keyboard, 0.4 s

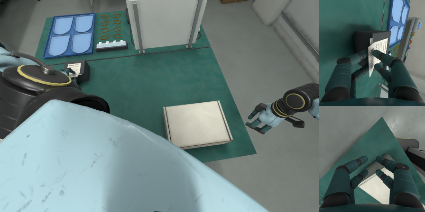R 396 552 179, 0 100 0, -53 0 -85, 17, tips 19 -16 131, 19 17 131, -19 16 131, -19 -17 131. L -499 634 482, -11 63 77, -9 -78 63, 6, tips 18 8 131, 19 -13 131, -19 -10 131, -19 13 131. Base. Head 35 65. Camera 722, 0 91 42, 100 0 0

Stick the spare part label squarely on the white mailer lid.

L> r1 x6 thumb 0 -2 0 index 0 5 0 middle 0 3 0 ring 0 -5 0
